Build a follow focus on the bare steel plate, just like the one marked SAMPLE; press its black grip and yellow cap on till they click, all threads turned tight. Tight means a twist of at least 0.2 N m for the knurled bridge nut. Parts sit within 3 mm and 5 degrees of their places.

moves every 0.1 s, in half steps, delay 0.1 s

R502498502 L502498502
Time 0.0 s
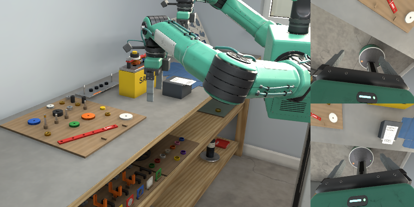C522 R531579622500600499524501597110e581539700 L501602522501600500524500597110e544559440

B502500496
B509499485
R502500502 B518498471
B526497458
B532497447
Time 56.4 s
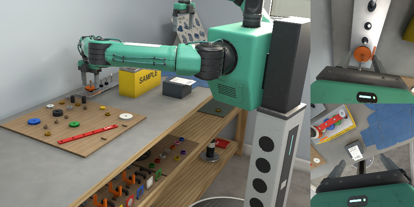C522 R536579695500600499569501572110e619539737 L422647666500600500587500451065e452581578

L450474423e492492449
L439488408e493496440
L437496405500500500479e496498441
L437500405e498502444
L435500406e500502453
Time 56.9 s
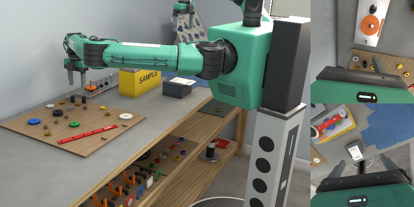C522 R536579695500600500569501572110e619538737 L408642646500600500587500450053e450578562

L435500406
L439500408
L446506418
L457516432
L473522458
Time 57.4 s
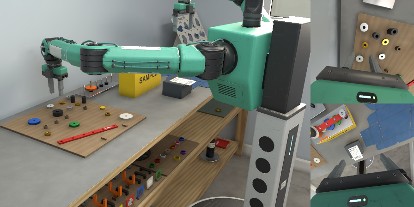C522 R536579695500600500570501572110e619539737 L391643621500600500587500450044e450580549

L488526481
L497518492
L500506497
hold
hold
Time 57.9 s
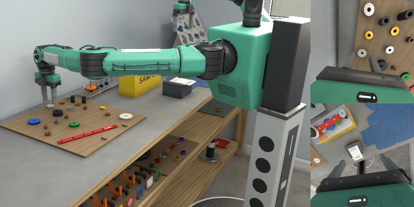C522 R536579695500600500570501572110e619539737 L386649615500600500587500450044e450583547

hold
hold
hold
L504496502
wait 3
L503510500e498500511
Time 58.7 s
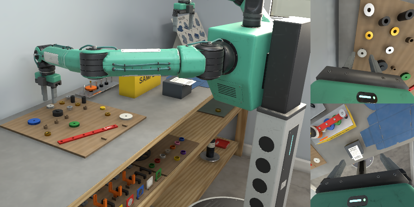C522 R536579695500600500569501572110e619539737 L386649615500600500587500450044e450583547

L503524500
L503526500
L503522500
L503512500
L503504500500500500460
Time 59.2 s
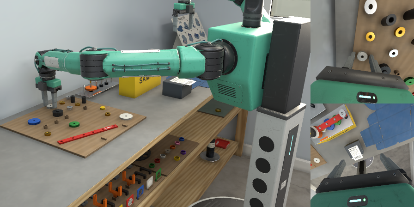C522 R536579695500600500569501572110e619539737 L386655615500600500587500450044e450584548

L503498500500500500460
L504496499500500500464
hold
L503492500
L508472507
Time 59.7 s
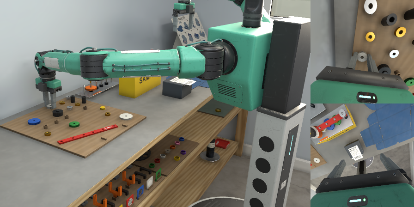C522 R536579695500600500569501572110e619539737 L386655615500600500587500450030e450585548

L515452516
L532442543
L553442571e498474534
L563450588e497478547
L567460593e497480557
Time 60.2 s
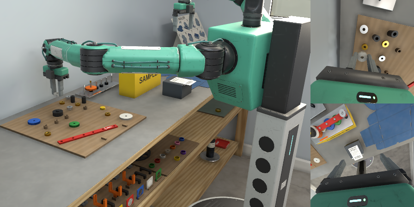C522 R536579695500600500569501572110e619538737 L394642627500600500587500451030e450580551

L569470596
L570470597
L570476597
L570482597e507492580
L570488597e511494582
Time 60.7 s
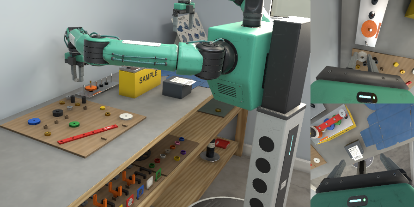C522 R536579695500600500569501572110e619538737 L413635654500600500587500451030e450576566

L568494594e515496584
L558508581e517506572
L544518562
L526530535
L512536513
